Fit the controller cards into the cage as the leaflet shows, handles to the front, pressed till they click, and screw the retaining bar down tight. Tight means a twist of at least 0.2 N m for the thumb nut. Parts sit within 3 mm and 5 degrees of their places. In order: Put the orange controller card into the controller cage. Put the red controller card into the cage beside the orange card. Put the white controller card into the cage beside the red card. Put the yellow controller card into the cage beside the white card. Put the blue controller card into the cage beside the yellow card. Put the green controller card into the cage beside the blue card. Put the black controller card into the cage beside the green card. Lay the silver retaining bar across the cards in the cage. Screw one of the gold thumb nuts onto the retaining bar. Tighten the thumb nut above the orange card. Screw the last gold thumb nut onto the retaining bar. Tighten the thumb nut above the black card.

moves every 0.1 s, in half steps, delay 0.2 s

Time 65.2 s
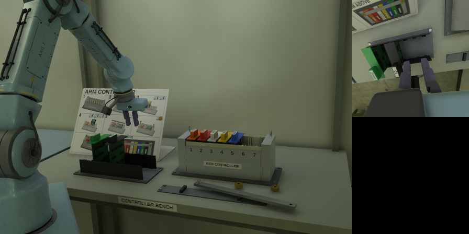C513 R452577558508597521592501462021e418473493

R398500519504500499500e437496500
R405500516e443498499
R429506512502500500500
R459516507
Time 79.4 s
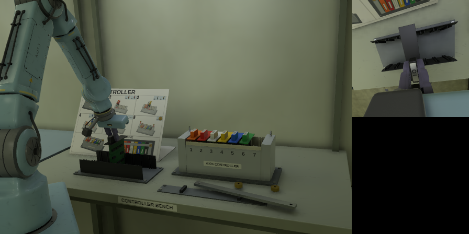C513 R441589557512594533593501462013e413474496

R500430500498500498500e452478465
R498410498e450474454
R498398498e466470443
R508392497e482472440
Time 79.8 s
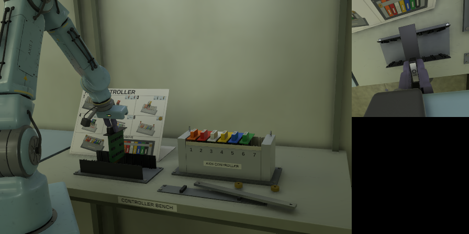C513 R441577557513594532593500463013e404470488

R518398497
R551426491
R587458486
R607480482
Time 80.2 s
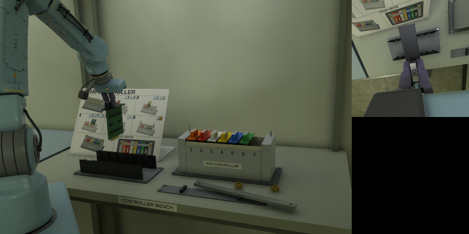C513 R443554556513594532593500463013e404465477

R607490482
R608492480
R610494480
R608492480
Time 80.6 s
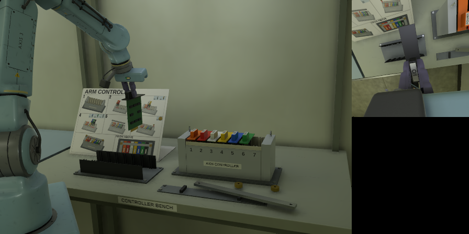C513 R466550552513594532593500463013e414466480

R608492480
R610492480e553522526
R608494480e555526525
R609494482e562528522
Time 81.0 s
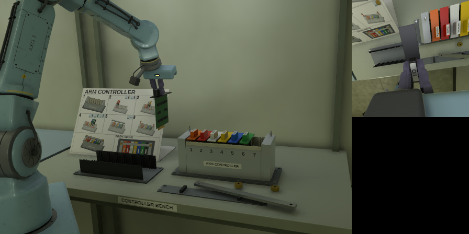C513 R490549548512594532593501463013e426470485

R610492480502500498500e568530519
R610492480
R608492480
R608492480
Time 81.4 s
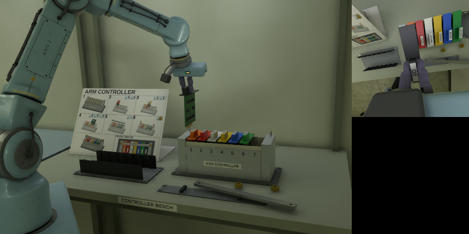C513 R514547543513594533593500463013e441477490

R610492480
R610492480
R608494480
R596498482
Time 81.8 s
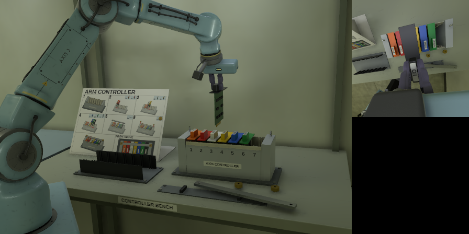C513 R538546539513594533593500463013e459488491

R585502486
R569516490
R545544492
R522556496
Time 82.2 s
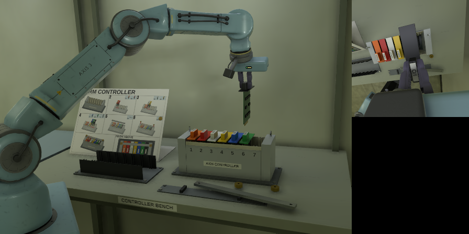C513 R559546535513594533593500463013e478504488

R508546499500502500500
R502528500
R500512500
hold
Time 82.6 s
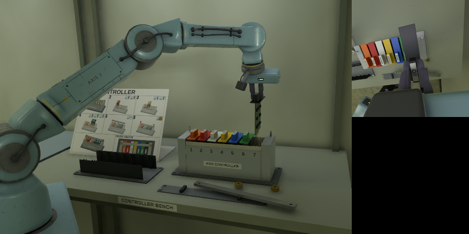C513 R563557534513594533593501462013e480508489

hold
R500510500
R500520502
R500528502
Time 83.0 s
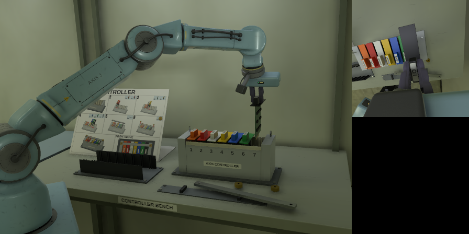C513 R563557534513594533593501462013e480508489

R500534500
R500546500
R500558500
R500572498
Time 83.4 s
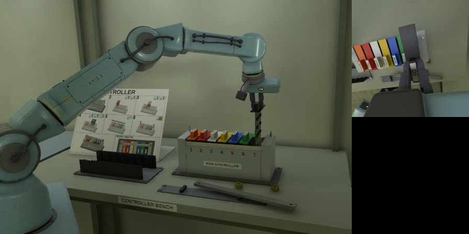C513 R563564535513594533593501462013e480509490

R500578500
R500574500
R500560500
R500548500
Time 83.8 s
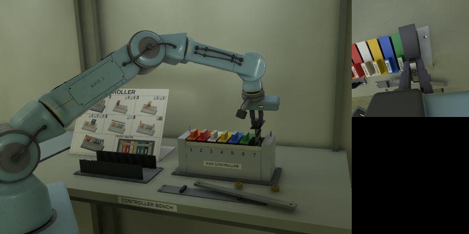C513 R563580535513594533593501462013e482513491

R500542500
R500532500
R502528500
R502524500
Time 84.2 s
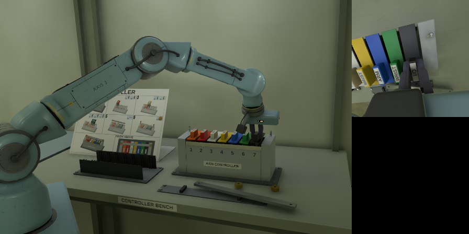C513 R563588535513593533593500462013e483515492

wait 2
R502518500
R502510500
R502502500
R500496500
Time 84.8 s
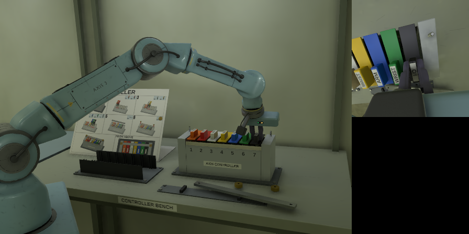C513 R563588535513593533593500462013e483515492

hold
hold
R500496500498500500510
R500496500498500500508
hold
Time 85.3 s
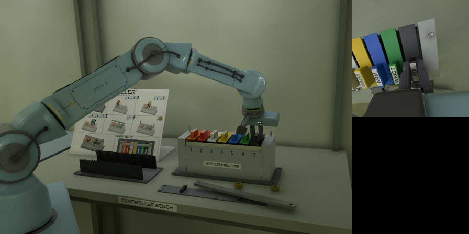C513 R563588535513593533593501462013e483515492

hold
R500494498
R498482498
R493464493498494500500
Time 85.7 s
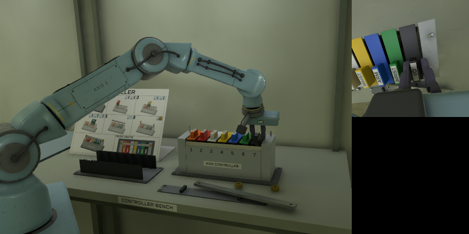C513 R563588535513594533593501462021e483515492

R489446486496486499500
R482452466489470496511
R472476440482450491500
R465496423478434489500
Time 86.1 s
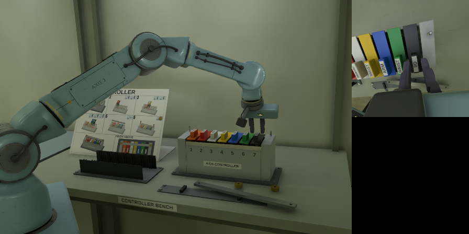C513 R561578531511595530596498474021e480509489

R462502417476430490500
R462502417476428492500
R462500415477426494500e482460466
R464500415479426497500e485464468
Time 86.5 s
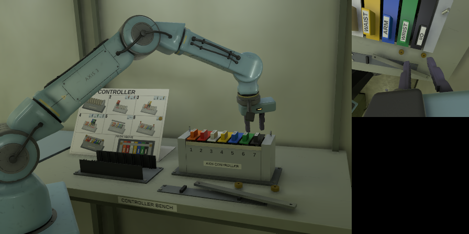C513 R554578516506598520598490519032e477498481

R464502417480428499500
R467520426482436501500
R474552441486448502500
R484580464490466502500
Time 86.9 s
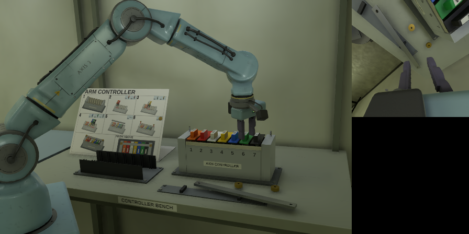C513 R546578497501600506573495568032e474490473

R493594485
R500594498
R502588500
R500570500
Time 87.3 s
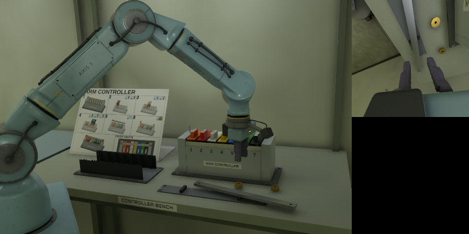C513 R542596491500600501557500582032e480497473

R500546500e514526512
R500524500
hold
hold
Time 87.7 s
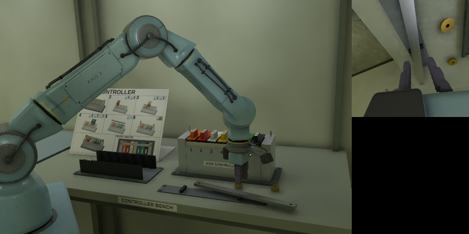C513 R543609491500600501557500582032e483503475

R500500500
hold
R498506502
R498514502
R498524502
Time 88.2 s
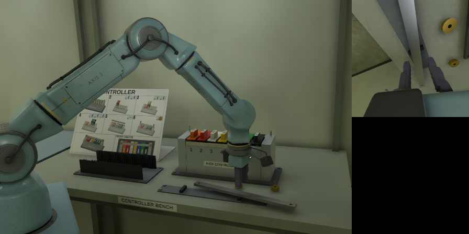C513 R543610491500600501557500582032e484503475

R498532502
R499532504502500502500
R501526506
R503516504500500500500
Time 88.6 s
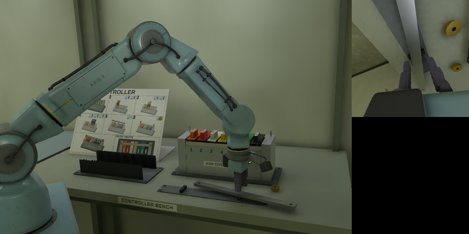C513 R542615491500600501557500582032e486507476

R501506504
hold
hold
R500500500500500500468
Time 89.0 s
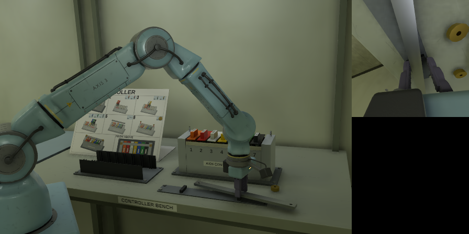C513 R542618492499600501557499582032e487508476

hold
hold
hold
hold
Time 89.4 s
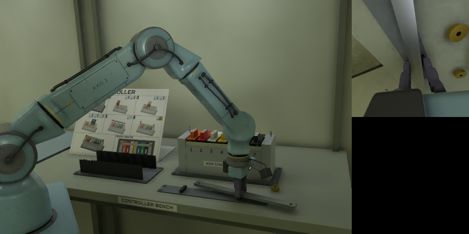C513 R542618492499600501557499582022e487508476

hold
R500494500
R500480500
R500456500
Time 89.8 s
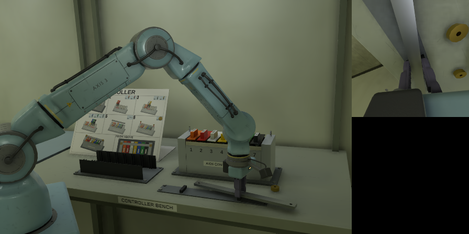C513 R542618492499600501557500582021e487508476

R500428500
R500406498
R500394498e460446492
R500390502
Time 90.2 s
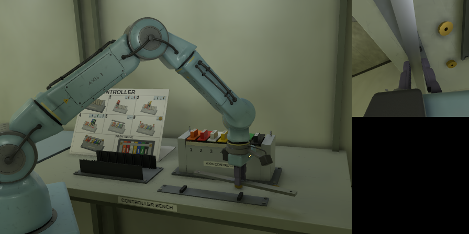C513 R542604492499600501557499582021e482500474

R499390508
R499410529500498500500
R499444569500492500500
R501474601498488500500
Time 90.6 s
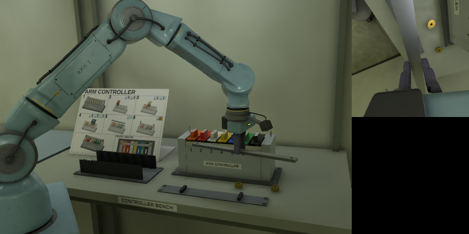C513 R542581495500600502557499582021e473490473

R502492609498488500500
R500498608500488500500
R500500609502488500500e504546558
R500500611500488498500
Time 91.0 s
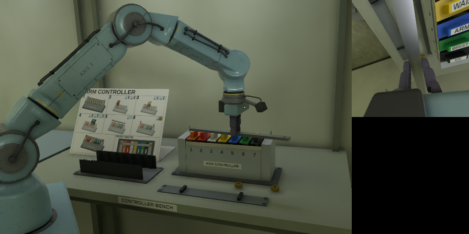C513 R542578517499600501549500587021e474496483

R500500611500488498500
R500500608502490500500
R500504597502490500500
R500510573500492500500
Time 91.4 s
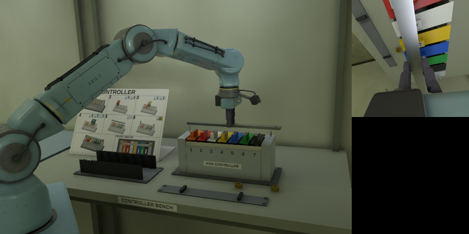C513 R542578542499600501541499591021e476510496

R501520540
R502520514
hold
hold
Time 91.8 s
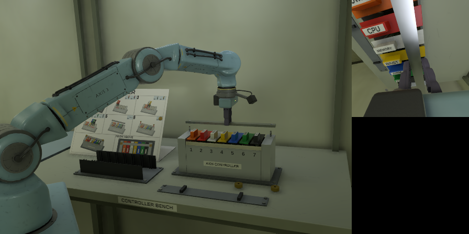C513 R542581552499600501538500592021e478522502

hold
hold
R498504500500498500500
R496510501
R496514501
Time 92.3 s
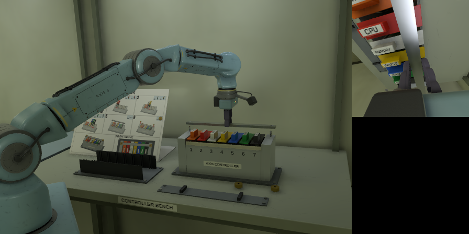C513 R543582552499600501538500592021e478522502

R498514500
R498518500
R498522500
R500520500
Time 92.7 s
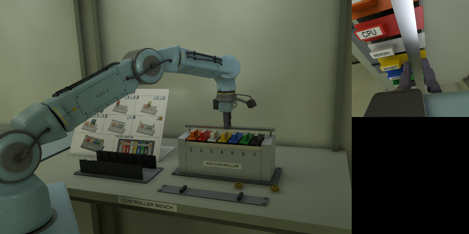C513 R542585552499600501537500593021e478522502

R500516500
R500510500
hold
hold
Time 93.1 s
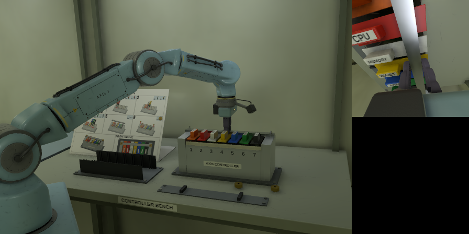C513 R542589552499600501537500593021e478522503

hold
R500502500498498500510
R500502500498498500508
R500502500500500500500
hold
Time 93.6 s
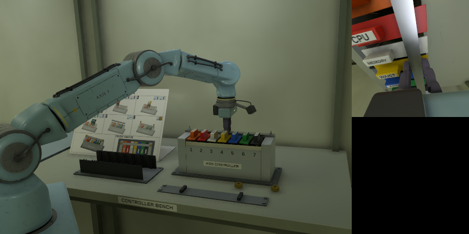C513 R542589552499600500537500593029e478523503

R500498500
R500488498
R501474494
R507454483500504500500
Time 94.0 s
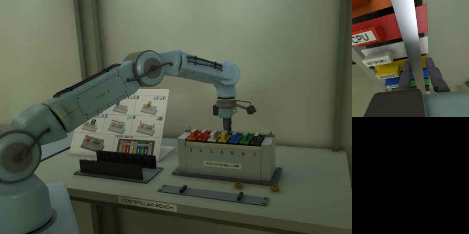C513 R542589552499600500537500593029e478522503

R517442469500510500508
R531458442500516500500
R545484417500522500500
R553500406500526500500
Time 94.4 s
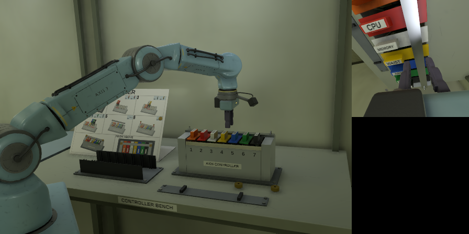C513 R544579547499600500541500591034e479517498

R553500406500526500500
R551500406500526500500
R554500408500524500500
R553502406500526500500e528510461
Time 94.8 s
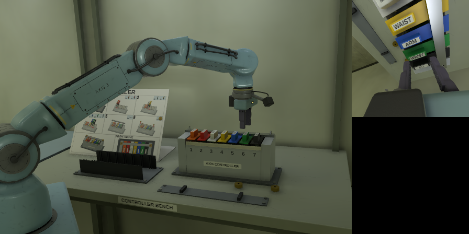C513 R556578527499600501558500581037e485514488

R552510410500526500500
R537540433500518500500
R525574455500512500500
R511596480
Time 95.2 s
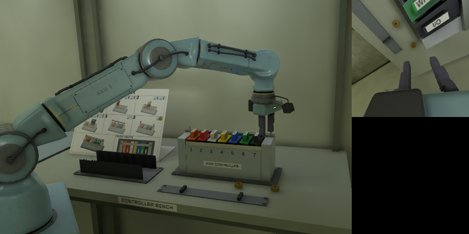C513 R567580507500600501572500569037e491518479

R503602495
R500598502500500500500
R500586502
R500562500
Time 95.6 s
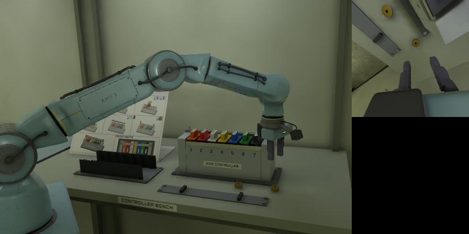C513 R569601503499600501575500566037e495527479

R498538500
R498518500
hold
hold
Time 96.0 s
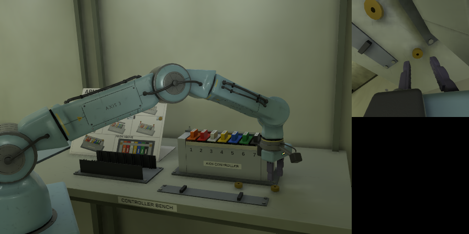C513 R568613503499600501575500566037e496531480

R502508500
R502518502
R504530501
R504534501
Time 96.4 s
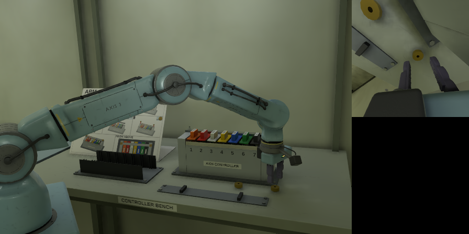C513 R569615503499600501575500566037e497533480

R505530503
R505520505500500500462
R505510503
hold
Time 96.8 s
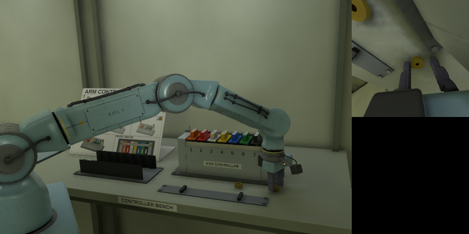C513 R570621504499600501575500566034e498539480

hold
hold
hold
hold
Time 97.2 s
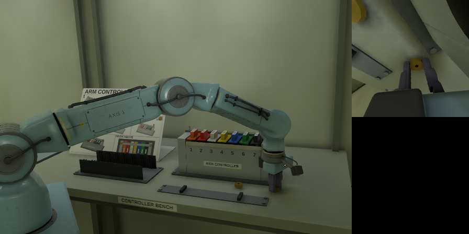C513 R570621504499600501575500566023e498539480

R500490500
R500474500
R498446500
R498424500
R500408500
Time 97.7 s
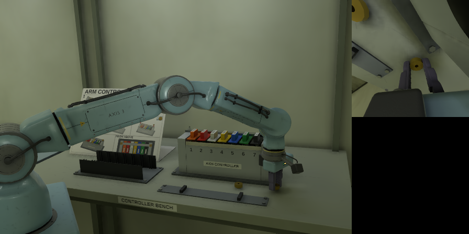C513 R570617504499600501575500566023e497535480

R500400498e484452501
R500394498
R497396505
R483410517500492500500
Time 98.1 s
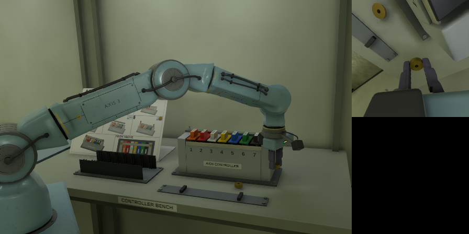C513 R570597504499600501575500566023e494525479

R465428534500482500500
R446458556498472500500
R435486570498464500500
R427500575500460500500
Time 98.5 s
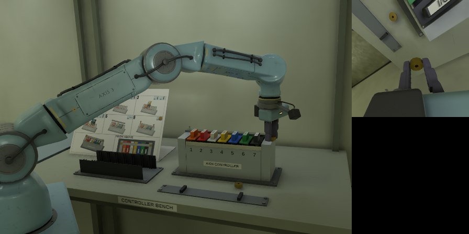C513 R565579509500600501568500573023e488514482

R427500575500460500500
R427498575500460500500
R427500575500460500500e457474536
R427500575500460500500
